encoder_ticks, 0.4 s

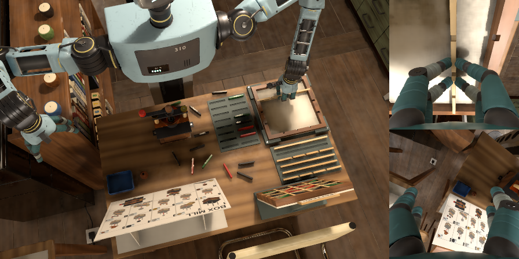R joints 97 102 -65 129 -70 115 91, 285 -394 354, 0 0 -100, -50 87 0, 112, tips 19 -66 131, 19 66 131, -19 66 131, -19 -66 131. L joints 49 118 -107 130 60 -38 25, 161 456 22, 1 4 -100, -100 2 -1, 0, tips 19 7 129, 19 -9 131, -19 -8 130, -19 8 130. Torso joints 750. Base. Camera 686 -37 1232, -35 6 -93, 23 97 -2
3148,3208,1306,3512,1248,3356,3083,112,19,-66,131,19,66,131,-19,66,131,-19,-66,131,2601,3389,829,3531,2729,1619,2328,0,19,7,129,19,-9,131,-19,-8,130,-19,8,130,750,0,0,2048

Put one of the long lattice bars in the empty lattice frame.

3148,3208,1306,3512,1248,3355,3083,112,19,-66,131,19,66,131,-19,66,131,-19,-66,131,2601,3388,829,3530,2730,1620,2327,9,19,12,130,19,-14,131,-19,-14,131,-19,13,130,750,0,0,2048
